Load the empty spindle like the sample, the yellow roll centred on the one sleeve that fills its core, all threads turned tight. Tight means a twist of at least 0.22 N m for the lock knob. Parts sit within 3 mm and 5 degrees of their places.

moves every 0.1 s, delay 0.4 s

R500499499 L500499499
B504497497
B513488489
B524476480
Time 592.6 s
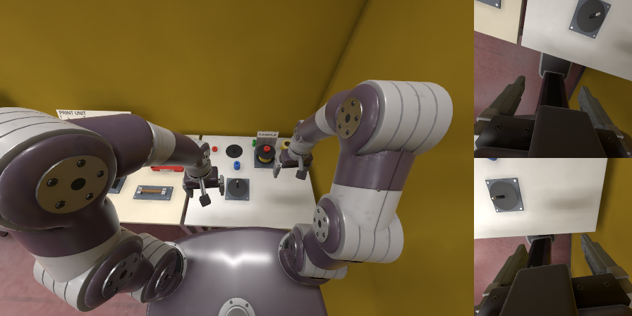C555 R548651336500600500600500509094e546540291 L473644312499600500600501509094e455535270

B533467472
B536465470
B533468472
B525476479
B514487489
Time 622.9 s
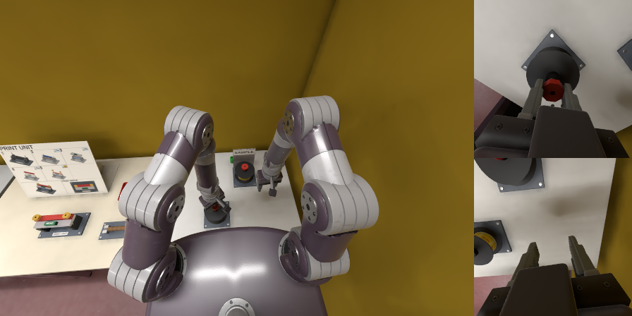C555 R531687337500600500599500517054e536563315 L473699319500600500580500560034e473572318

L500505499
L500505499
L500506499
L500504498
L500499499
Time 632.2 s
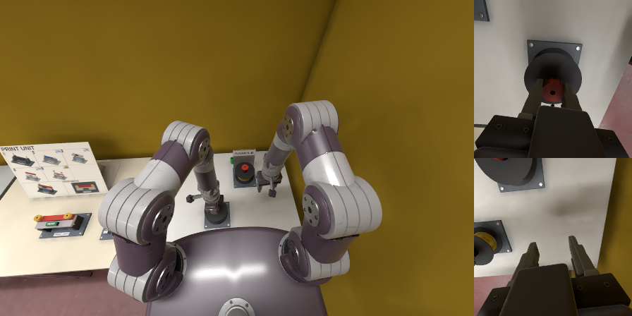C555 R532689337500600500599500517054e536565314 L473705320500600499496499400034e471578313

L501499498500558500500e500501499
L501499498501554500500e500500499
L500499498500538500500
L500499498500519500513
Re500499504 L500499498500503500500e499501499
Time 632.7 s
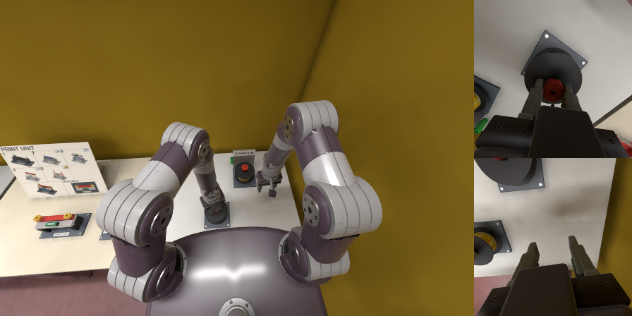C555 R531689337500600500599500517054e536565314 L473705320500600499407500463034e471578312

L500499498500492500500
L500500499500473500500e499501500
L499500499500454500500e499501499
L500499499500444500500e499500500
L500499498500441499500
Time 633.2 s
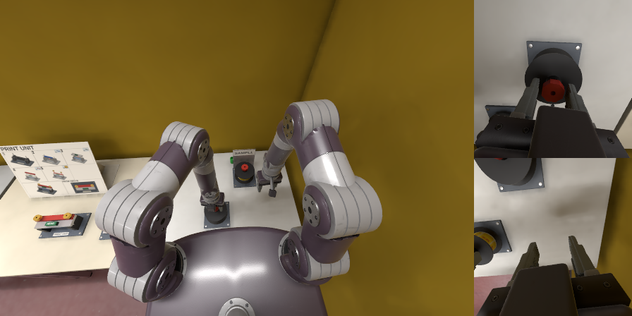C555 R531688337500600500599500517054e536564314 L473704320500600499400500507047e470578312

L500500499500442499500
L499500499500442500500
L500499499500442500500
L500499499500442500500
L500499499500443500500
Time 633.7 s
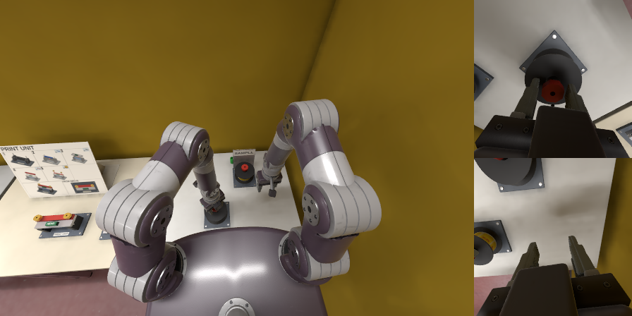C555 R531688337500600500599500517054e536564314 L473705320501600500431500427047e471578312

L500500499500443500500
L500499499500443499500
L499499499500443499500
L499499499500442500500
L500499499500442500500e503500507
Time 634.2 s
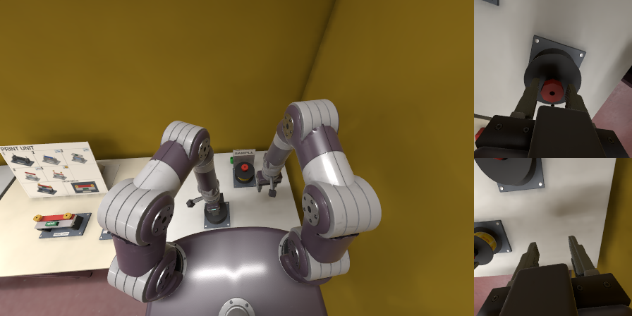C555 R531688337500600500599500517054e536564314 L473704320500600500518500402047e471578312

L500500499500443499500
L500500500500443499500
L500499499500442499500e499500501
L500499498500442500500e500500501
L500499499500442500500
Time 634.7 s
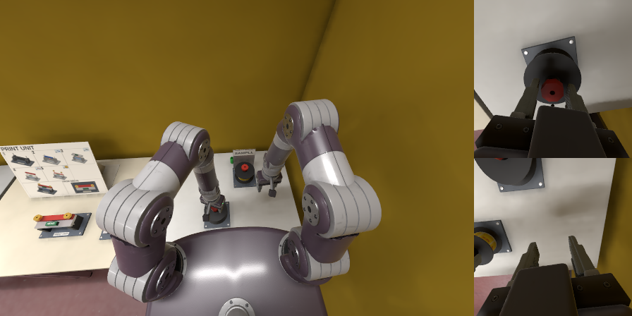C555 R531688337500600500599500517054e536564314 L473705320499600500597501476047e471578312

L500499500500443499500e500500501
L500499500500443499500e498500500
L499499499500443500500e499501500
L499499498500442500500e500500500
L500500498500442500500e500501500
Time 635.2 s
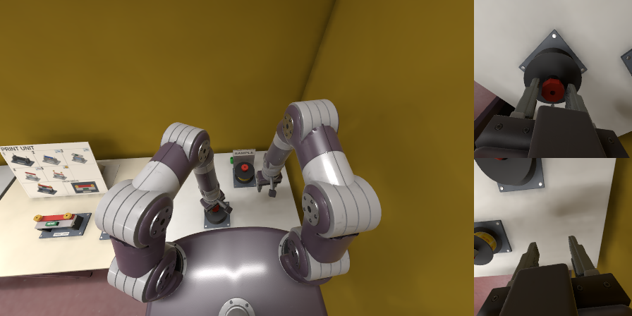C555 R531688337500600500599500517054e536564315 L473705320499600500569501573047e471578311

L500500499500443500500e499501500
L500499499500447500500e499500500
L500499499500465500500e499500499
Le506498518
Le506498518
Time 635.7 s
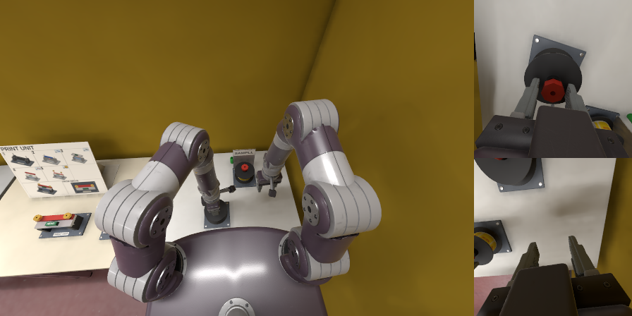C555 R531688337500600500599500517054e536564314 L473705320499600500481500598047e471578311

L500499499500501500479e506498518
Le506498518
Le506498518
Le506498518
Le506498518
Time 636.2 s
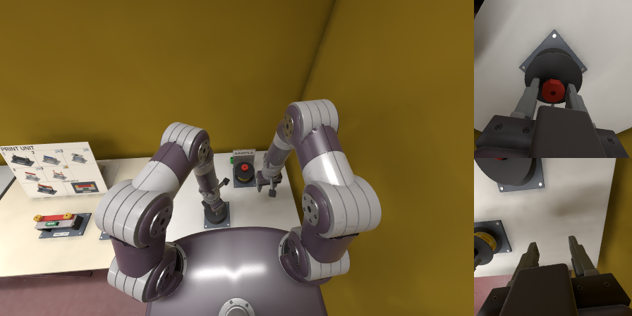C555 R531688337500600500599500517054e536564314 L473705320499600499435500576047e471578312

Le506498518
Le506498518
Le506498518
Le506498518
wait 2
L500499499500523500500
L500500499500546500500
L500500499500557500500
L500500499501558500500
L500500499501558500500
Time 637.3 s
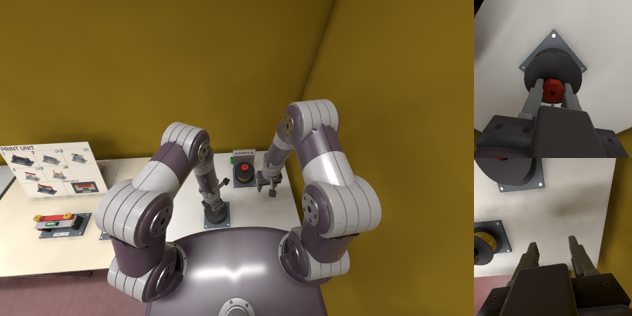C555 R531688337500600500599500517054e536564314 L473705320499600499438500578034e471578311

L500500499501558500500
L500500499501557500500
L500500499501557500500
L500500499501558500500
L500500499501558500500
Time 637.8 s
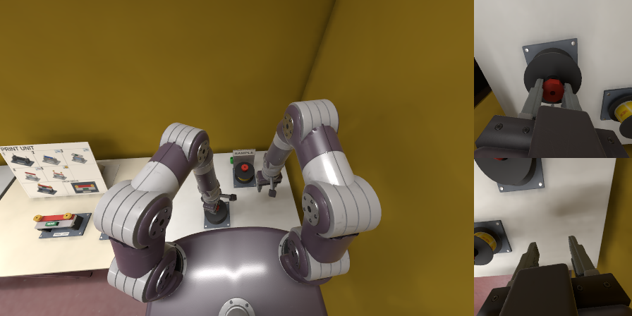C555 R531689337500600500599500517054e536564314 L473705320500600500535500594034e470578311

L500500499501558500500
L500500499501558500500
L500500499501558500500
L500500499501557500500
L500500499501558500500
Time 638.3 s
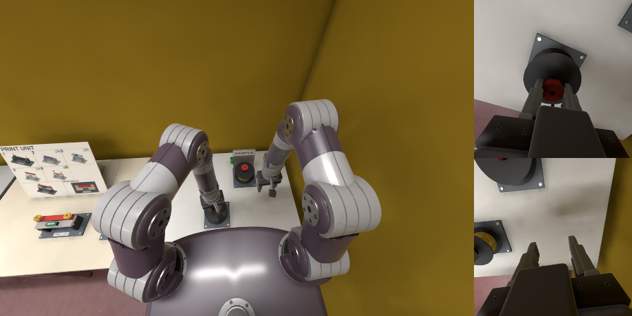C555 R531688337500600500599500517054e536564314 L473705320500600500599500517034e470578311

L500500499501558500500
L500500499501558500500
L500499498501558500500
L500499498501557500500
L500499498501557500500
